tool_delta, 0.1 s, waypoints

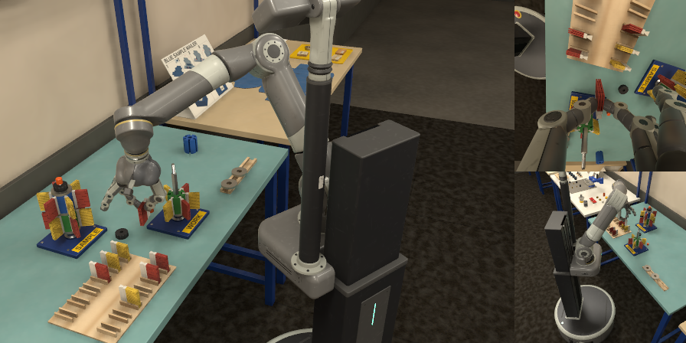R -321 795 1164, -8 97 22, -98 -12 14, 3, tips 0 -15 175, 30 97 176, 0 12 177, -30 95 176. Base. Camera 986, 0 51 86, 100 1 0

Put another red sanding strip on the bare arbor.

R460507494506496530497t500519491i500498500m500470484r500499500 B500500500
